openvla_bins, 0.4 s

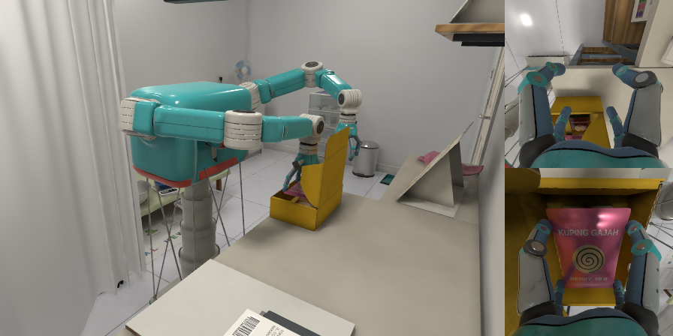R 176 67 1085, -2 94 35, -22 -34 91, 126, tips 0 -70 124, 69 0 124, 0 69 123, -69 0 123. L 360 -55 1264, 0 94 34, 98 -7 19, 89, tips 0 51 123, 51 0 123, 0 -51 123, -51 0 123. Base. Camera 1327, 2 -94 -34

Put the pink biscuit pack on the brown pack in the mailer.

128 160 139 128 128 128 226 128 128 128 128 128 129 128 128 128 128 128 128 128 128 128 128 128 128 180 128 128 128 128 128 128 128 128 128 128 128 128 128 128 128
